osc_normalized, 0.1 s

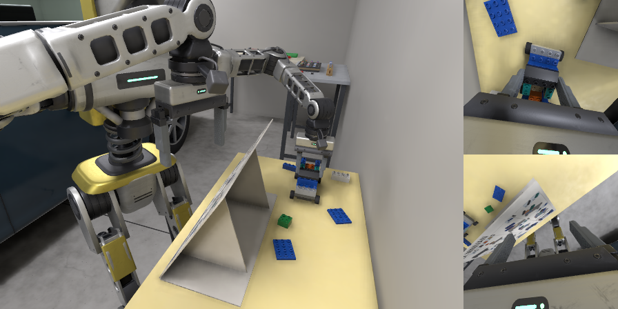R 339 -36 321, 0 0 -100, 0 -100 0, 110. L 344 420 93, 0 0 -100, -90 -44 0, 62. Base. Camera 690 -303 532, -62 64 -45, 71 70 3

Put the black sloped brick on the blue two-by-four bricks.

[0.000, 0.000, 0.000, 0.000, 0.000, 0.000, -1.00, 0.000, 0.000, 0.000, 0.000, 0.000, 0.000, 0.08, 0.000, 0.000, 0.000]
